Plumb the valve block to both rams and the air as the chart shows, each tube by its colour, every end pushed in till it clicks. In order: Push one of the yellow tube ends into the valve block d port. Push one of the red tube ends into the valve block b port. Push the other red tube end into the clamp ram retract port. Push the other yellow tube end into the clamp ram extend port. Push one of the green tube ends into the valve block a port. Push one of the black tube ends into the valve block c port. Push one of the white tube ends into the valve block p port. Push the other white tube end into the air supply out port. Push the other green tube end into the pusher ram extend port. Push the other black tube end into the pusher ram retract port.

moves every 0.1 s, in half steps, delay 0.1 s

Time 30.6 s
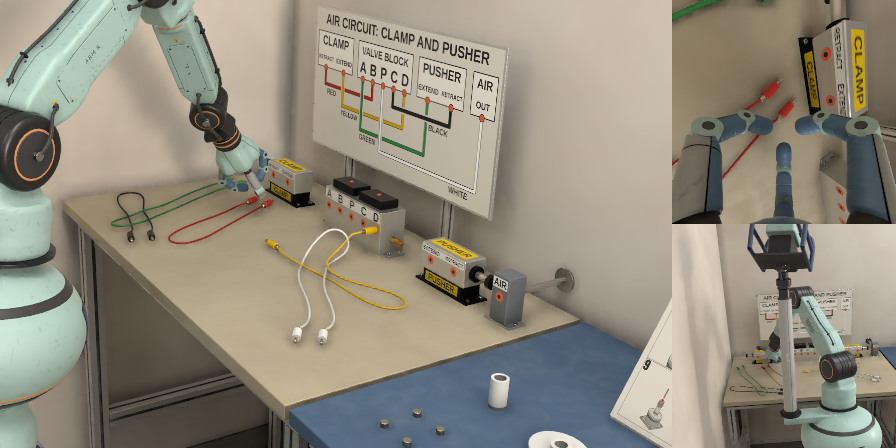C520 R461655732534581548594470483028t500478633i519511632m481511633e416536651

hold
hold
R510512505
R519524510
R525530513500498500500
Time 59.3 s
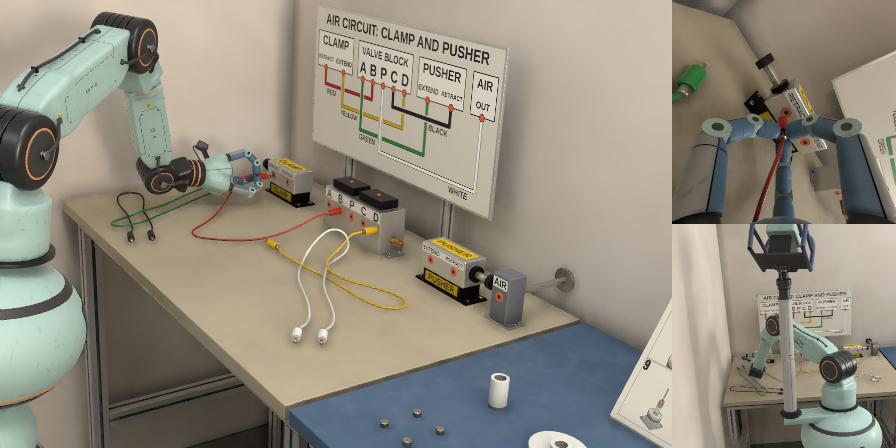C520 R461655754583516554554450432008t500487632i510505632m489506632e404569676

R500500504509502487500
R504502502505502494500
R506500501
R506500501
R506502501
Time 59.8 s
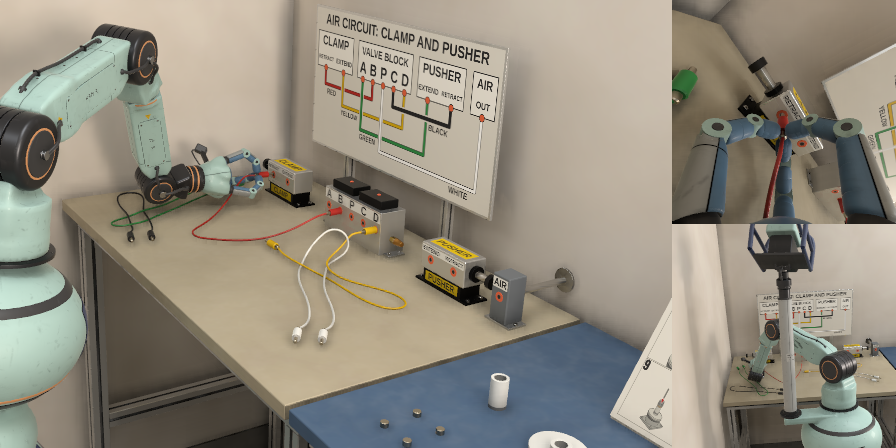C520 R461655755585506553549451428008t500487632i510505631m489506632e404575678

R504502500
R504500502
hold
hold
hold
R502502502500502498500t500505497i495498497m505496496
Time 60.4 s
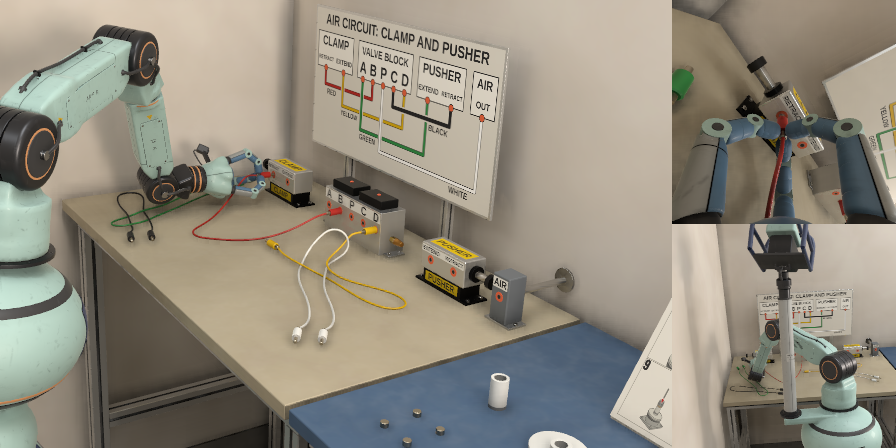C520 R462655755585506553549451428008t500487632i510505632m489506631e404575678

R506502505502502496500t500505496i494497496m506496495
R507502507502502496500
R509500507t500506496i492496495m508495494
R509500507500502500500t500507495i491495494m509494493
R508500505t500508494i490495493m510493492
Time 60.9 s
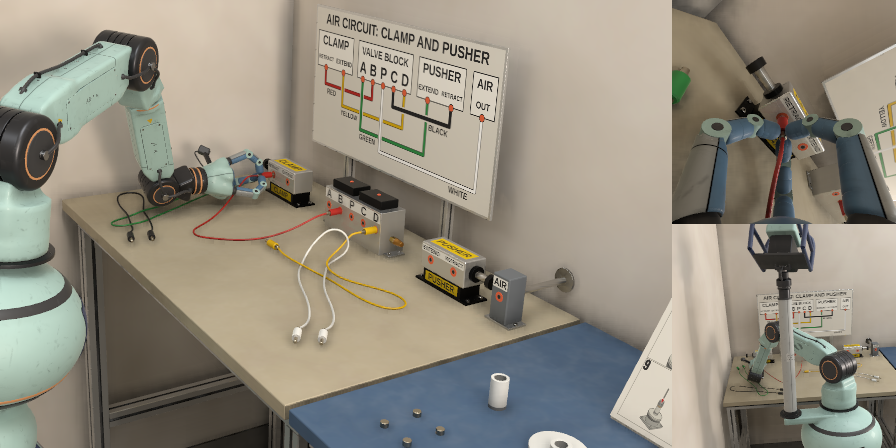C520 R463655756586504551546450427008t500487631i510505631m489506631e404578678

R506500505
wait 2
R508500505t500513490i484491487m516490486
R511500507t500517487i480489482m521488481
R515500508i479489481m521488480
R519500510i479488481
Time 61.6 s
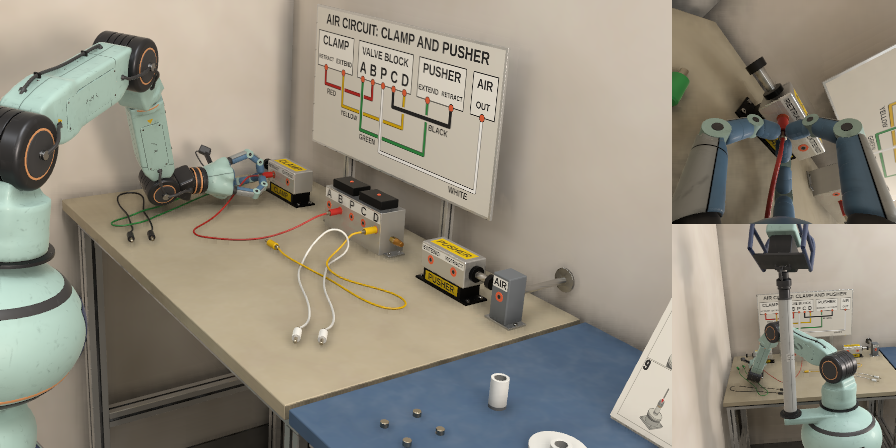C520 R463655756586504551546450426008t500487631i510505631m489506631e404578678

R521500512m521487480
R523498514t500516488i478488480m522488480
R521498512
R517498510
R512498505
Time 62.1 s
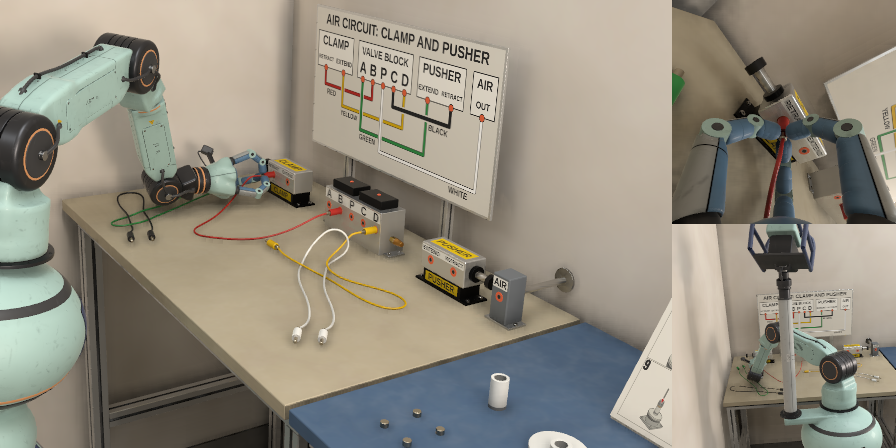C520 R464656757586504551546450427008t500487631i510505631m489506631e405579678

R504498502
R500498498
R496498496
R496498498
Rt500517486i478488478m522488478
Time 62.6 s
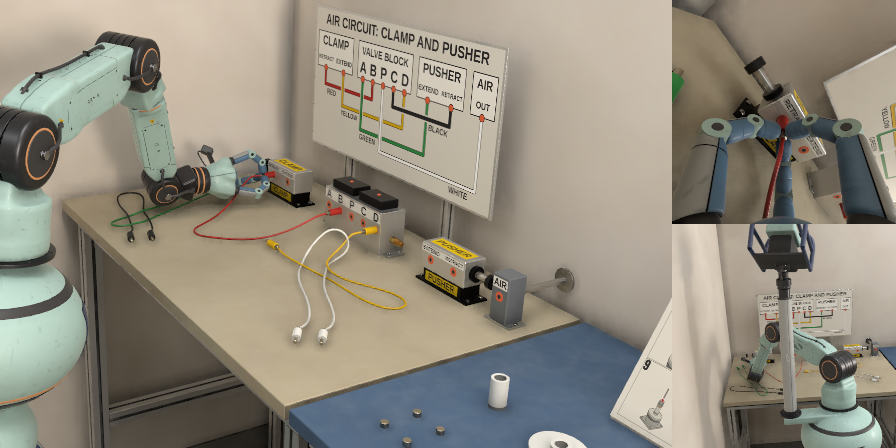C520 R464655757586504551546450426008t500487632i510505632m489506632e405578678

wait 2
R498500500t500509494i487493490m512493490
R500500500t500499500i499500500m501500500
Rt500498500i502501500m498501500
R498498500t500496500i504502500m496502500
R496498498t500494500i507504500m494504500
R494494497i506504501
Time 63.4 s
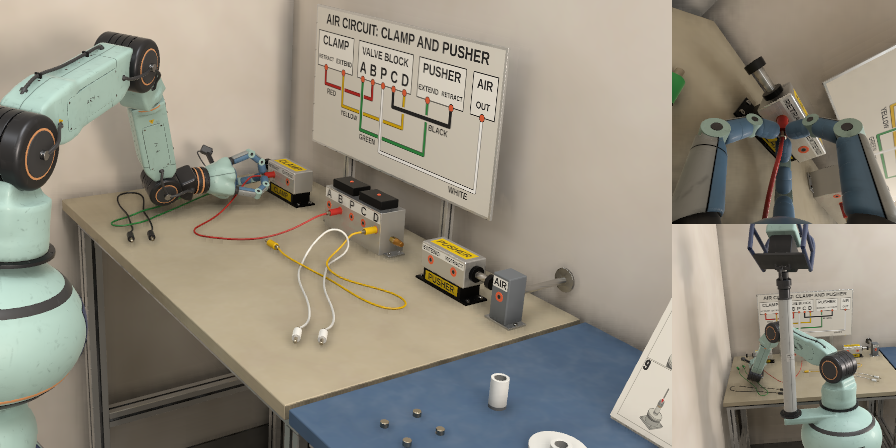C520 R464655757586504551546450426011t500485632i511505632m488506632e405578678

R490486495498500504500t500497501m497502501
R487478493493500511500t500499501
R485468490490500517500
R483460486486500521500t500498500i502502500m498502500
R485462474478496518500
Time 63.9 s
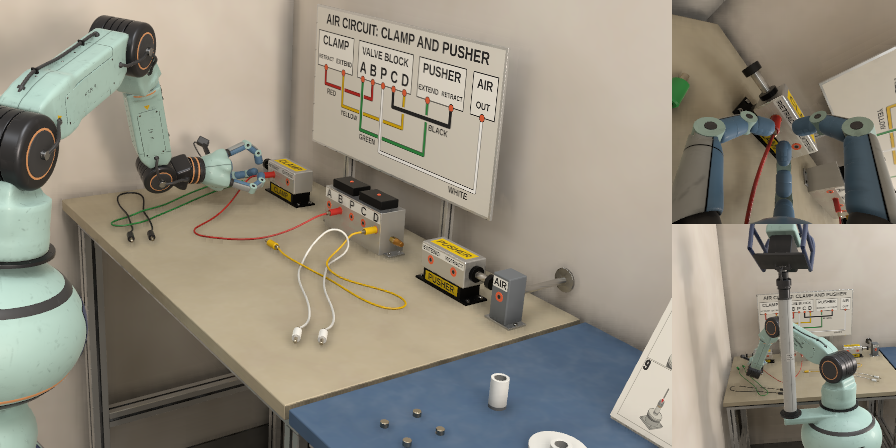C520 R461651755585512551550450429022t500480633i517509632m483509633e403569676

R488468463470490513500
R495478455467486511500i501501500
R501484452467486511500m499500500
R505488452467484511500
R507488452467484511500
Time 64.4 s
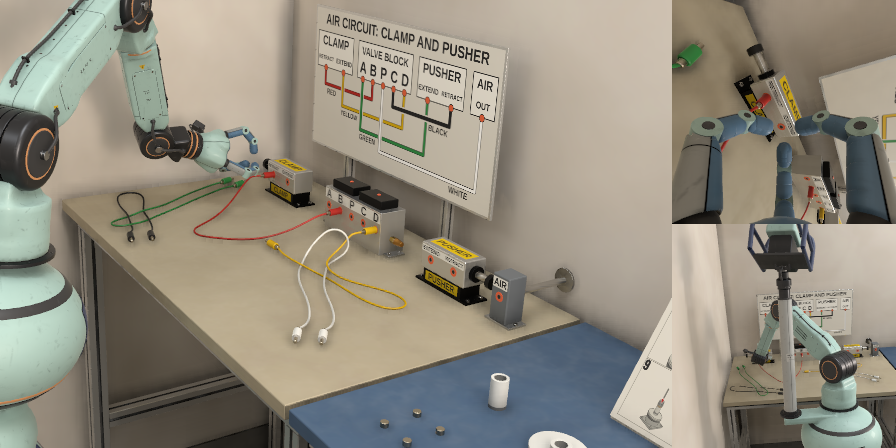C520 R458644745578536552562441448027t500478632i519511632m481511632e404548666

R512490447465482510500
R512492447467482511500
R514494445469480511500
R516496443468478513500
R516496441470478513500
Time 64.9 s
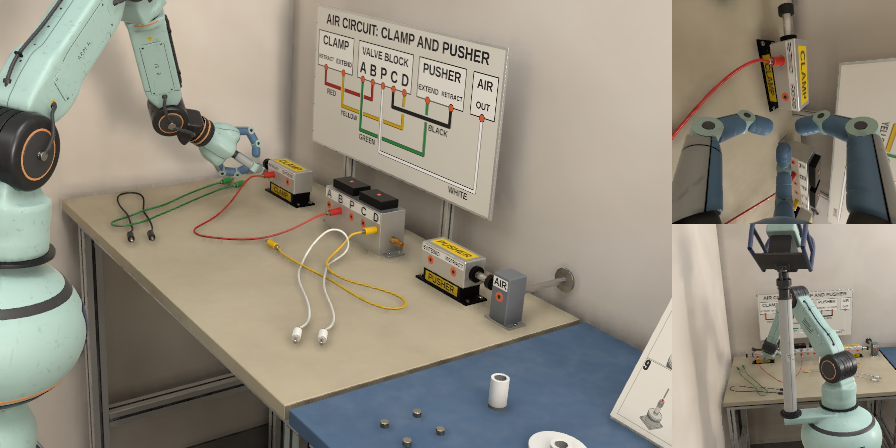C520 R461642731565557550573435479028t500478633i519511632m481511633e408533653

R516496439472476513500
R519498438474474513500
R519500436474472513500
R521500436476472514500
R521502434480470514500
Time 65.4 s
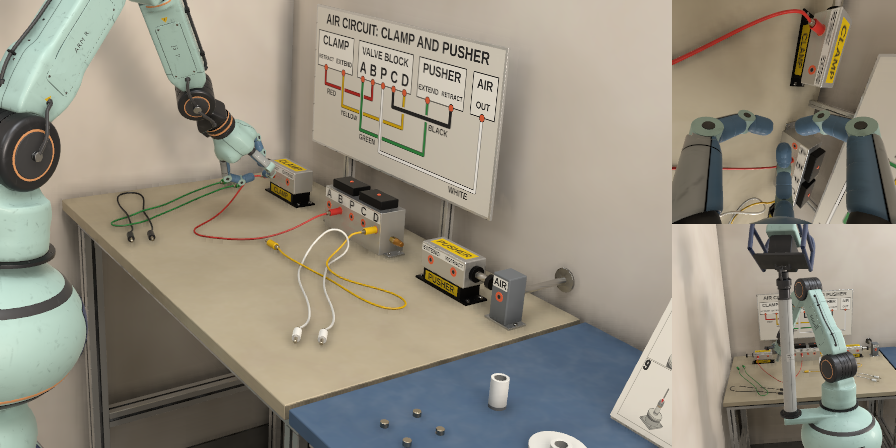C520 R465642715546576546581443513028t500478633i519511632m481511633e413524639

R521504432482470516500
R523506430484468516500
R523510430488468517500
R523510430492466517500
R523512432496466516500
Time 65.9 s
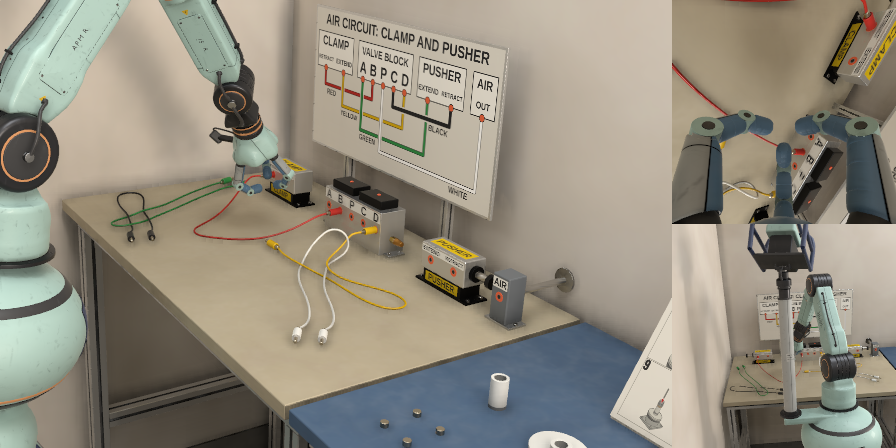C520 R470643696521588543579459545028t500478633i519511632m481511633e419521628

R525512430498464516500
R523514432502464518500
R523518436506466519500
R520522442508468517500
R518526446512468515500
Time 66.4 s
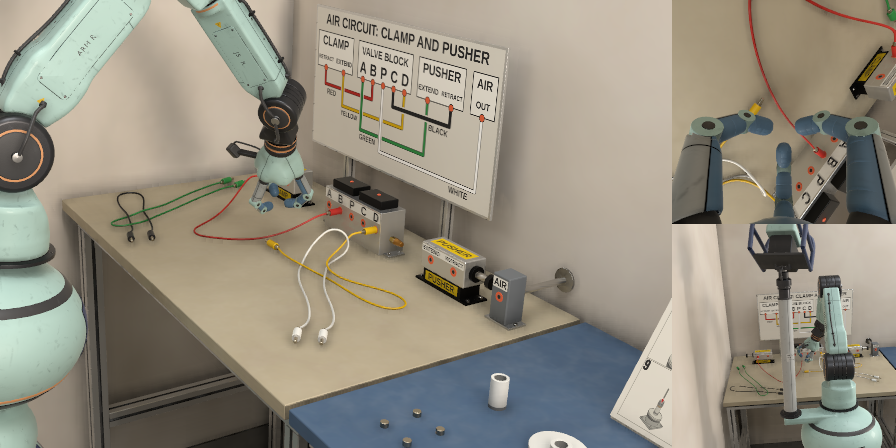C520 R476647679492588546566470569028t500478633i519511632m481511633e431525621

R512536459512472515500
R509542471510476515500
R504528484507486509500
R500512496
R498502500
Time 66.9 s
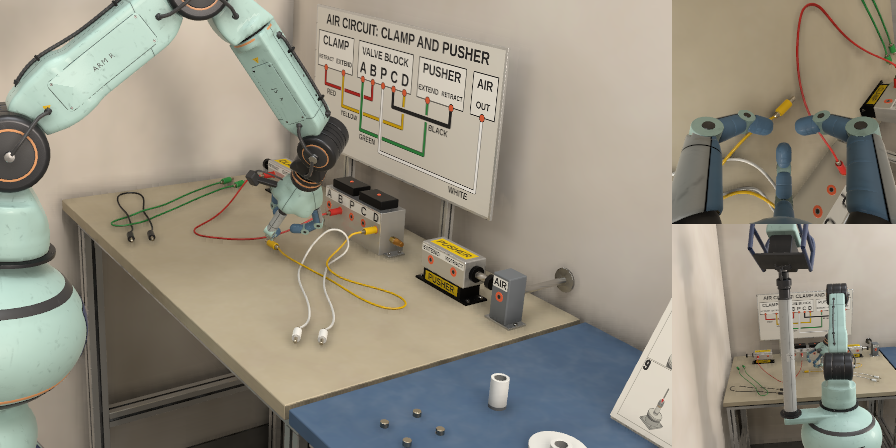C520 R478655669470581550553470580028t500478633i519511632m481511633e444536618

hold
R500502502
R495512514500498502500
R487524525500496502500
R485530531500494500500
